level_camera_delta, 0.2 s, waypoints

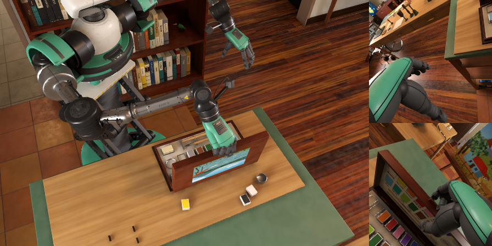R 118 873 580, -3 100 9, 64 9 -77, 27, tips 15 18 124, 15 77 126, 6 43 75, -10 40 66, -21 39 59. L 213 927 1049, 1 100 0, -82 1 57, 96, tips 15 12 123, 21 -106 124, 4 -106 125, -13 -107 122, -28 -104 102. Base. Camera 1075, 0 79 61, 100 0 0

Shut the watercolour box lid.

R480499547499500501499t500500500i500497499m500500499r500500499l500500500 L500500500
